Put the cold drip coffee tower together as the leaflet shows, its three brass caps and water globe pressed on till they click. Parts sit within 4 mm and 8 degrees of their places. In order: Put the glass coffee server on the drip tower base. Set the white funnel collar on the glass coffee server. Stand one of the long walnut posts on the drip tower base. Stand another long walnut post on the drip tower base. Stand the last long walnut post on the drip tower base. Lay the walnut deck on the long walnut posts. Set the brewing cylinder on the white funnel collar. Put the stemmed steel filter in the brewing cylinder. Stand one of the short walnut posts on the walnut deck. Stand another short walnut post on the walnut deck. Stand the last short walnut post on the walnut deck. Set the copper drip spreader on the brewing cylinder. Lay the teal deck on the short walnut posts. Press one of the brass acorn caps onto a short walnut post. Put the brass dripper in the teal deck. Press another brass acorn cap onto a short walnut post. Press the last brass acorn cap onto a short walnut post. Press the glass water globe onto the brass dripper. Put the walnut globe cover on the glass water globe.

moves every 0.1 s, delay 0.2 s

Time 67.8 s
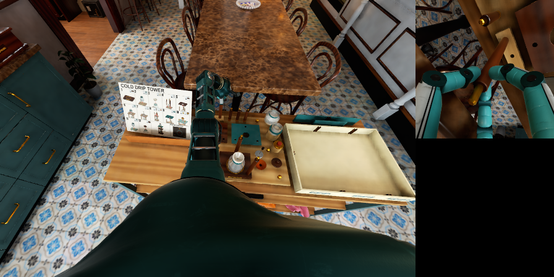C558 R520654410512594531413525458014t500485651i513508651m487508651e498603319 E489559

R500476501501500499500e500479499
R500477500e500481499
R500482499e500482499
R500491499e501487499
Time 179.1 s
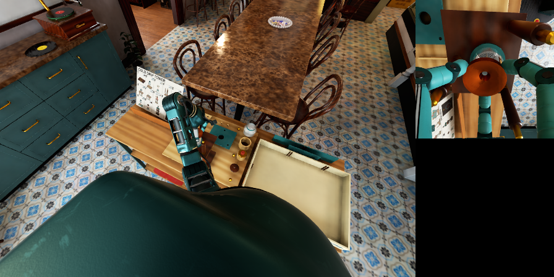C558 R486656352502600497418500442050t500467652i529517652m471517652e491630290 E538559

hold
hold
R500505500
R501511499499500500500
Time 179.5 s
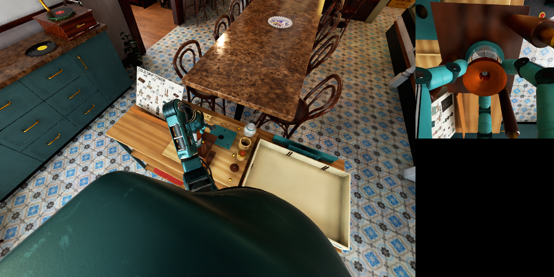C558 R485659352500600500418500443050t500467652i529517652m471517652e491632287 E538559

R501512498
R501510499
R500508500
R500507500
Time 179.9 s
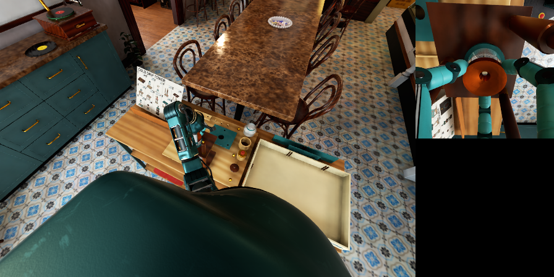C558 R485662351500600499418499443050t500467652i529517652m471517652e492632286 E538559

R500504500
hold
hold
R500501500t500509497i488493496m512492496
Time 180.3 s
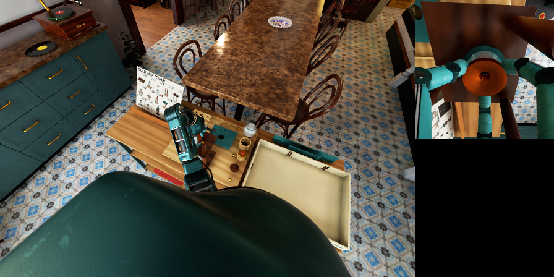C558 R485665351500600499418499443050t500467652i529517652m471517652e492633285 E538559

Rt500501500i499500500m501500500
Rt500499500i501500500m499500500
Rt500499500i501501500m499501500
Rt500498500i501501500m499501500
Rt500498500i502501500m498501500
Rt500493500i505503500m494504500
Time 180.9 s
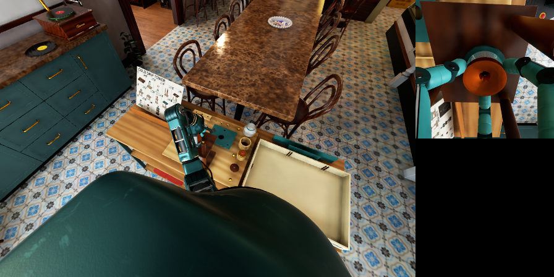C558 R485666352500600499418499442055t500464652i531518652m469518652e492633285 E538559

Rt500495500
Rm496502500
Rt500499500
hold
hold
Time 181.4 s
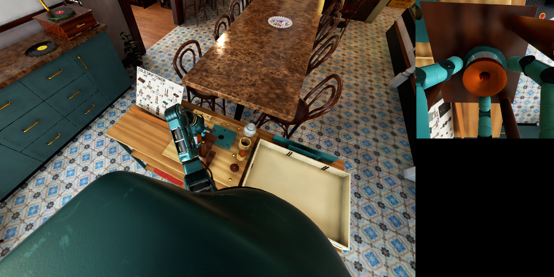C558 R485666351500600499418499442067t500458652i536521652m463521652e492633285 E538559

R500487500
R500474500500500499500t500497500i503502500m498501500
R501463500502501498500t500491500i508504500m493504500
R503457502503502497500t500486500i512507500m488507500
R511455511503502497500i510506500
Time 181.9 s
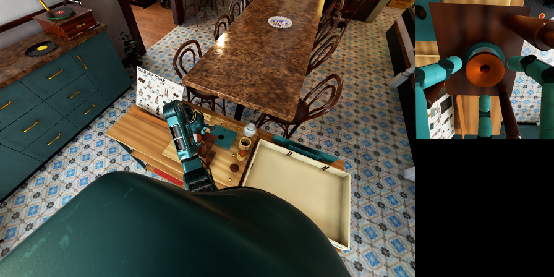C558 R485659352501600500418500443070t500456652i538522652m462522652e491632286 E538559

R520459521502500497500
R530471532501495498500t500498500
R536484538500491499500
R539496541500488500500
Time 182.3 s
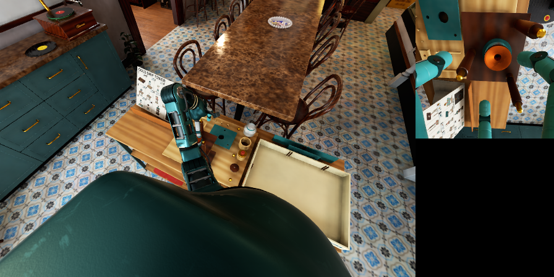C558 R491641358505600504418506443095t500444652i549528652m452528652e490626295 E538559

R540504540500486500500
R540511538499484500500
R540516537499483501500
R540521535500483501500
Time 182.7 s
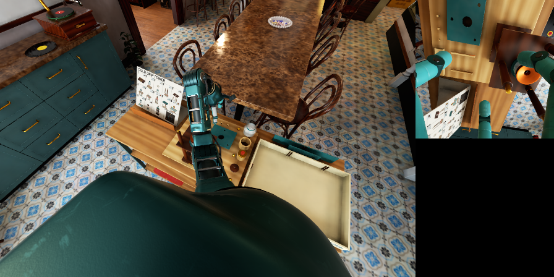C558 R507640374504600503429505429096t500443652i549528652m451528652e498619304 E538559

R540526531500484501500
R540531527500484501500
R539534522500485502500
R535536515500487502500
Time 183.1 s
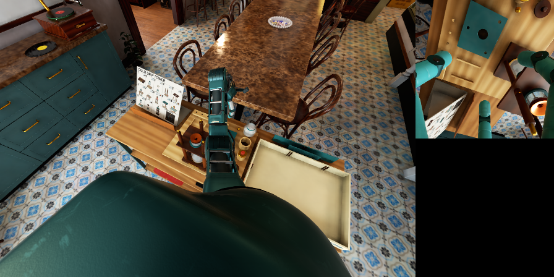C558 R523649388503600501448502415096t500443652i549528652m451528652e509614309 E538559

R529537508500490501500
R519533502500493501500
R511525500501495501500
R504515499501497500500
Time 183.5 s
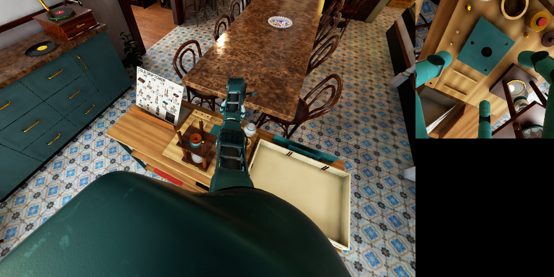C558 R537664393501600499463500407096t500443652i549528652m451528652e519609312 E538559

hold
hold
hold
hold
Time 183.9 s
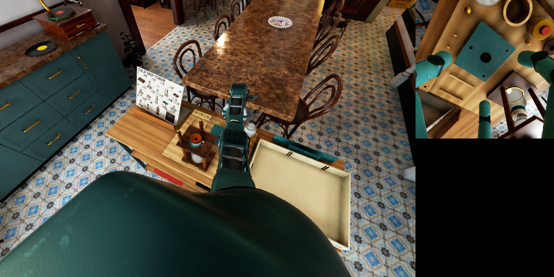C558 R539669393500600500467500406096t500443652i549528652m451528652e521609312 E538559

R500503500e500502501
R500509500e500508501
R500515500e500515501
R500520500e500519501
R500525500e500520501
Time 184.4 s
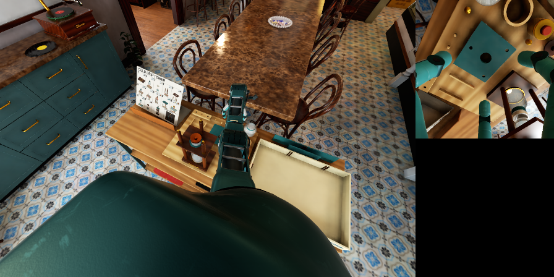C558 R539669393500600500466500406096t500443652i549528652m451528652e521609312 E538559

R500525500e500520501
R500522500e500520501
R500519500e500520500
R500520500e500519500
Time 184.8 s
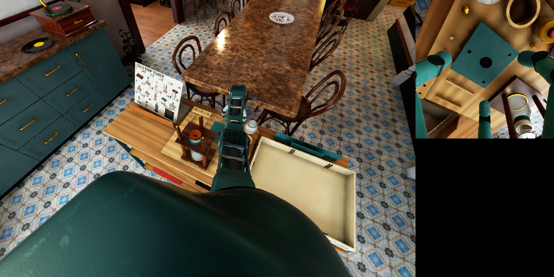C558 R539671393500600500466500406096t500443652i549528652m451528652e521609312 E538559

R500520500e500519500
R500519500e500520500
R500518500e500520500
R500518500e500520500
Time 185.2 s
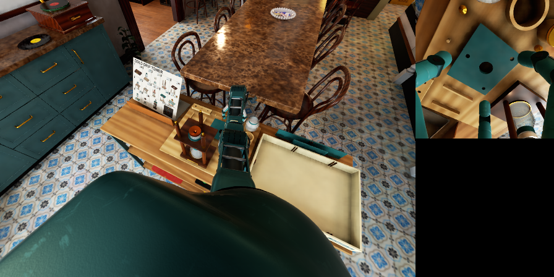C558 R539671393500600500466500406096t500443652i549528652m451528652e521609312 E538559

R500519500e501520500
R500520500e501520500
R500521500e501520500
R500520500e500520500
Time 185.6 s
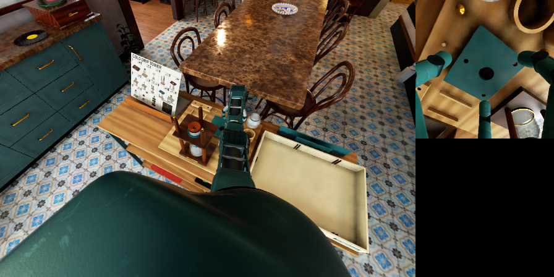C558 R539670393500600500466500406096t500443652i549528652m451528652e521609312 E538559

R500519500e500520500
R500518500e500520500
R500520500e501520500
R500518500e501520500
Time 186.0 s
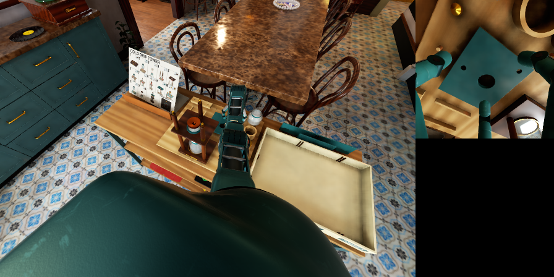C558 R539671393500600500466500406096t500443652i549528652m451528652e521609312 E538559

R500514500e500521500
R500507500e500514500
hold
hold
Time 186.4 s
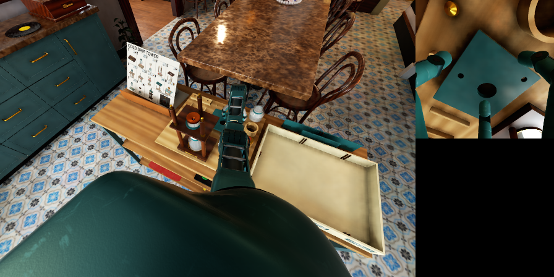C558 R539669393500600500466500406096t500443652i549528652m451528652e521609312 E538559

hold
hold
R500502500
R500508499
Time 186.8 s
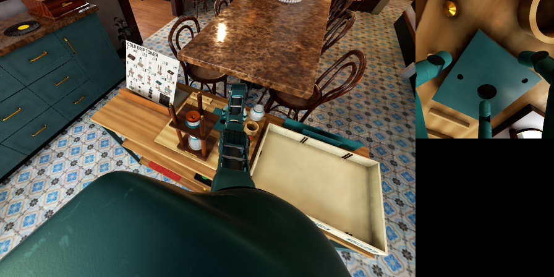C558 R539669393500600500466500406096t500443652i549528652m451528652e521609312 E538559

R500515498
R500520498499500501500
R500520500
R501517501
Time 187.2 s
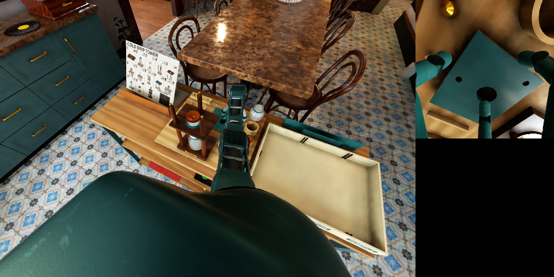C558 R539672393500600500467500406096t500443652i549528652m451528652e521609311 E538559

R500514500
R500507500
hold
hold
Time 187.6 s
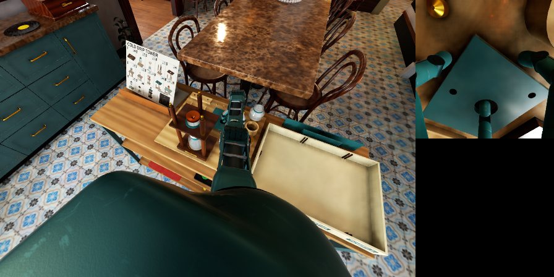C558 R539679393499600499466499406096t500443652i549528652m451528652e521606313 E538559

Rt500503500i497499500m502499500
Rt500509500i493496500m507496500
Rt500512500i490494500m510494500
Rt500512500i490494500m510494500
Rt500501500i499500500m501500500
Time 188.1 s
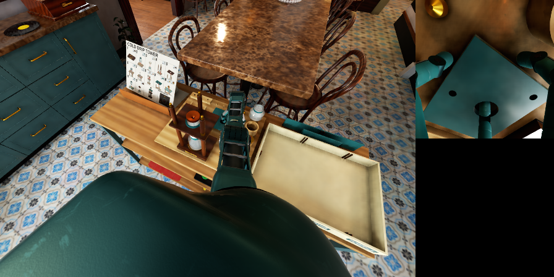C558 R539679393499600499466499406090t500447652i546527652m454527652e521606313 E538559

Rt500512498i484491497m516491497
Rt500524494i469482490m531482490
Rt500534489i459476482m541476482
Ri461477483
Rt500532490i461478484
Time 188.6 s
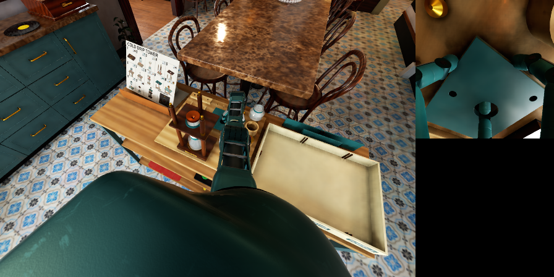C558 R539679393499600499467499406078t500453652i541524652m458524652e521606313 E538559

hold
Rm541476482
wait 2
R500497500e500498499
R500491500e500493499
R500484500e500486499
R500479500e500482499
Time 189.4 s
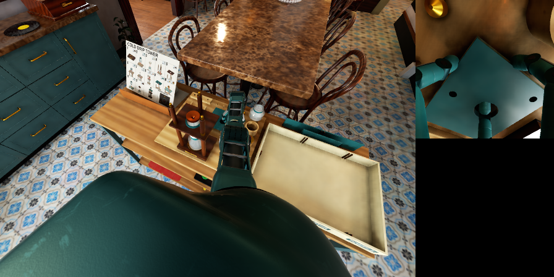C558 R539679393499600499467499406078t500454652i540523652m458524652e521606313 E538559

R500474499e500483498
R500474499e500483498
R500478500i461479484e500481499
R500480500i461479484e500480500
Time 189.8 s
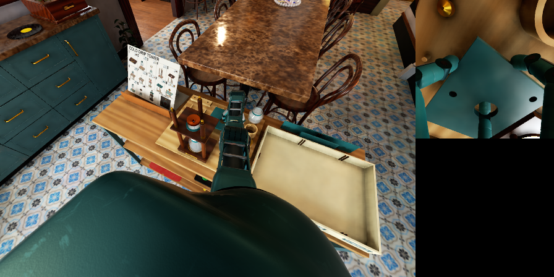C558 R539678393500600499467499406078t500454652i540523652m458524652e521607313 E538559

R500481500i461479484e500480500
R500480500i461479484e500480500
R500481499i461479484e500480500
R500479500i461480484e500480500
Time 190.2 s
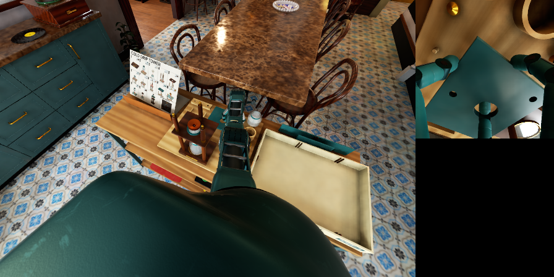C558 R539677393500600500467500406078t500454652i540523652m458524652e521607313 E538559

R500480500i461480484e500481500
R500480500i461480484e500481499
R500481500i461480484e500480500
R500481499i461480484e500480500
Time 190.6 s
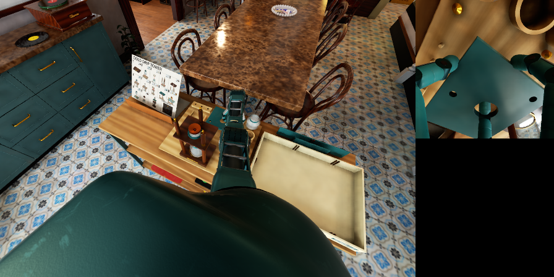C558 R539677393500600500466499406078t500454652i540523652m458524652e521607313 E538559

R500480499i461480484m541476482e500479500
R500478500i461480484m541476482e500479499
R500480500i461480484m541476482e500479500
R500480500i460480484m541476482e500480500
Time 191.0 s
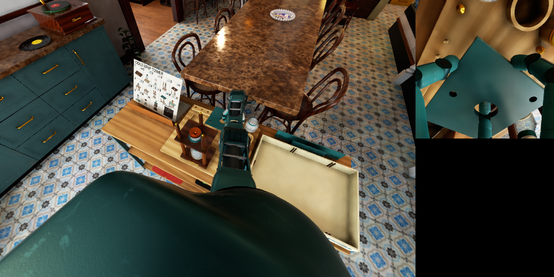C558 R539678393500600499466499406078t500454652i540523652m458524652e521607313 E538559

R500481500i460480484m541476482e500480500
R500483500i460480484m541476482e500479501
R500489500i460481484m541476482e500480501
Ri460481484m541476482e500488501
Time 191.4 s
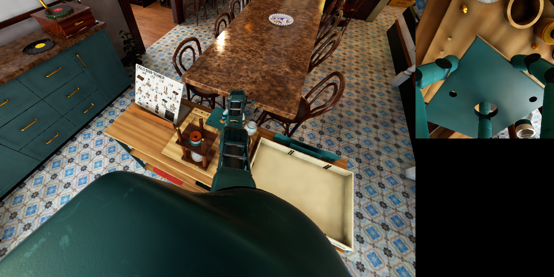C558 R539678393500600500466499406078t500454652i540523652m458524652e521607313 E538559

Ri460481484m541476482
Ri460481484m541476482
Ri460481484m541476482
Ri460481484m541476482
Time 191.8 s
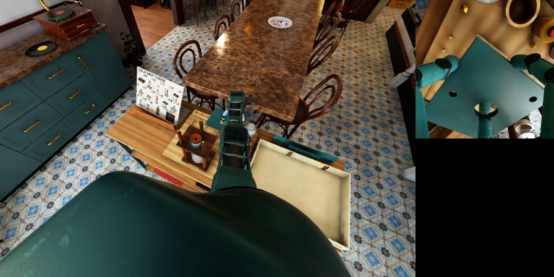C558 R539680393500600499466499406078t500454652i540523652m458524652e521606313 E538559

R500496499i460481484m541476482
R500485499i460481484m541475482
R499473499500501500500i460481484
R498462498500503500500i460481484m541476482
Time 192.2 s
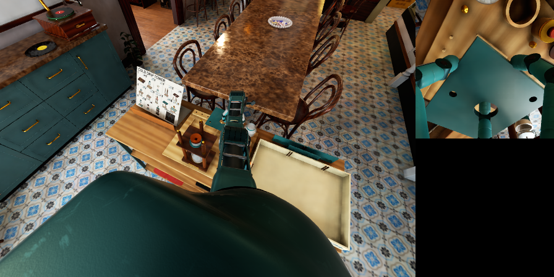C558 R539678393500600499467499406078t500454652i540523652m458524652e521607313 E538559

R495455494500503501500i460481484m541476482
R492450491500503501500i460482484m541476482
R488451487499503500500i460482484m541476482
R483452484499504500500i460482484m541476482
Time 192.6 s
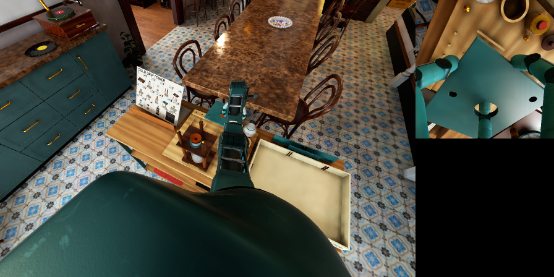C558 R537662391500600500463500407077t500454652i540523652m458524652e520611310 E538559

R477457479i460482484m541476482
R472463473499502500500i460482484m541476482
R468470469i460482484m541476482
R465478465499500501500i460482484m541476482
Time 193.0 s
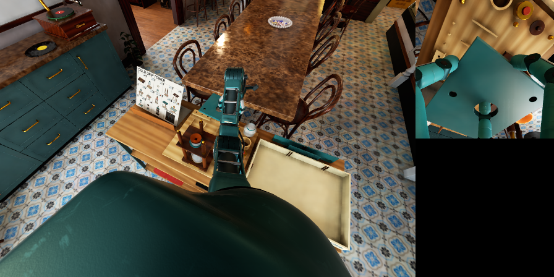C558 R530644384500600501460501409077t500454652i540523652m458524652e516614309 E538559

R463485464499499501500t500531491i460482485
R463492463499498500500i460482485
R463497464499497500500i460482484m541475482
R466503466499496501500i460482484m541475482
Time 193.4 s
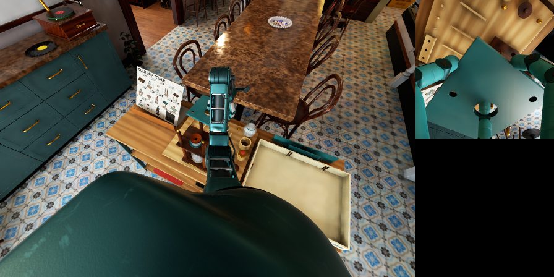C558 R516635370500600501460501408077t500454652i540523652m458524652e509620304 E538559

R471507471499496501500i460482485
R479511479499497500500i460482485
R487511487499498500500i460482485m541475482
R494507495i460483485m541475482
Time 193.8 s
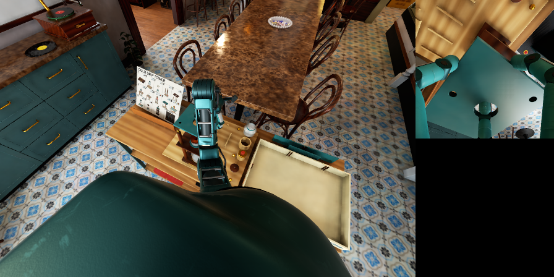C558 R503637357500600501464501407077t500454652i540523652m458524652e502627296 E538559

R498502499i460483485m541475482
R500500500499500501500i460483485m541475482
Ri460483485m541475482
Ri460483485m541475482
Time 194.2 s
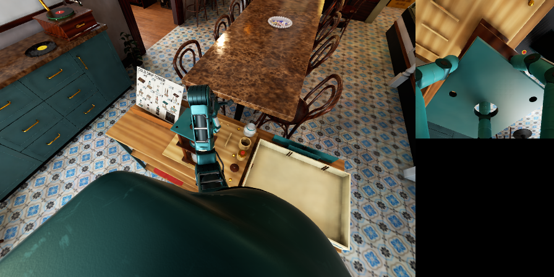C558 R500639355500600500466500406077t500454652i540523652m458524652e501629292 E538559

R500501500i460483485m541475482
R501505500500498501500i460483485m541475482
R501509501500498502500t500530491i460483485m541475482
R501510500i460483485m541475482
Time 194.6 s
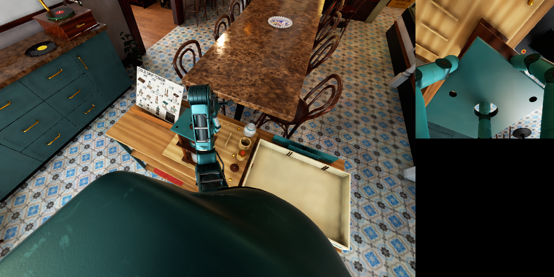C558 R500640355500600500466500406077t500454652i540523652m458524652e501629293 E538559

R501509500500499501500i460483485m541475482
R501509500i460483485m541475482
R500509500500500500500i460483485m541475482
R500508500i460483485m541475482
